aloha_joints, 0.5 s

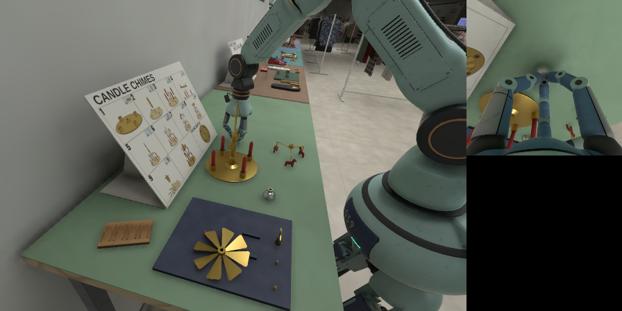R joints 41 37 95 7 42 134, 390 -349 32, 0 0 -100, -100 -1 0, 11, tips 0 -12 146, 12 7 146, -12 7 146. Torso joints 282. Base. Camera 440 390 423, -5 -84 -55, -100 1 8
[0.707, 0.650, 1.665, 0.127, 0.728, 2.339, 0.08, 0.000, -0.012, 0.146, 0.012, 0.007, 0.146, -0.012, 0.007, 0.146, 0.282, 0.000, 0.000, 0.000]

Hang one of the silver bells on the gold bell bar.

[0.698, 0.564, 1.685, 0.118, 0.790, 2.346, 0.00, 0.000, -0.007, 0.144, 0.003, 0.002, 0.142, -0.004, 0.002, 0.142, 0.282, 0.000, 0.000, 0.000]
